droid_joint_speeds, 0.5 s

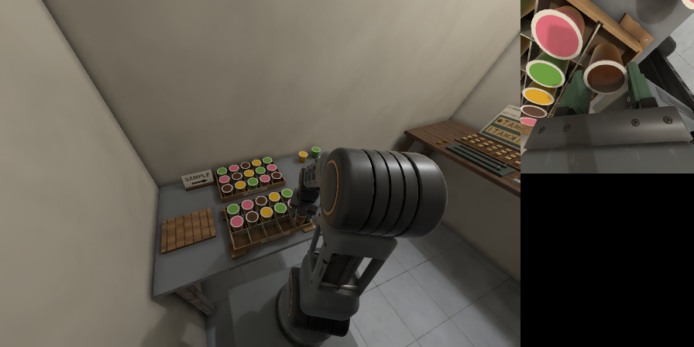R joints 26 2 137 0 40 17, 325 -128 85, 0 0 -100, -68 -73 0, 50. Torso joints 430. Camera 18 141 662, 68 -22 -70, -31 -95 0

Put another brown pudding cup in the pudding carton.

[0.00, 0.14, 0.03, 0.00, -0.17, 0.00, 0.31, 0.000]
